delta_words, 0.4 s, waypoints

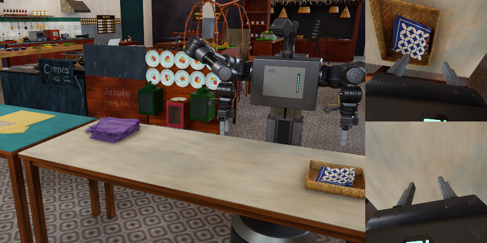R 211 537 1600, 0 100 0, 42 0 91, 59. L 718 513 1401, 0 100 0, 46 0 89, 83. Base. Camera 689, 0 29 96, 100 0 0

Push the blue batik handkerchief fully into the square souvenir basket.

R right 0 tipaway 0 L right 4 down 45 near 47 cw 3 close 3 B500500500
